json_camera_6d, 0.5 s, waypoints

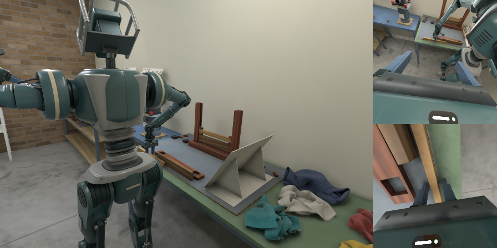R -258 227 1396, -4 96 27, -74 15 -65, 34. L -727 -178 900, 64 37 67, 64 23 -73, 110. Base. Camera 620, 3 -96 -26
{"right": {"position": [-0.258, 0.227, 1.396], "rotation": [0.669, 0.221, -0.710, -0.743, 0.152, -0.652], "gripper": 0.034}, "left": {"position": [-0.727, -0.178, 0.900], "rotation": [0.428, -0.899, 0.090, 0.638, 0.230, -0.735], "gripper": 0.110}, "base": [0.000, 0.000, 0.000]}

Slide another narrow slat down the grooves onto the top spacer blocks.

{"right": {"position": [-0.258, 0.227, 1.396], "rotation": [0.668, 0.222, -0.710, -0.743, 0.151, -0.652], "gripper": 0.000}, "left": {"position": [-0.727, -0.178, 0.900], "rotation": [0.428, -0.899, 0.090, 0.638, 0.230, -0.735], "gripper": 0.110}, "base": [0.000, 0.000, 0.000]}
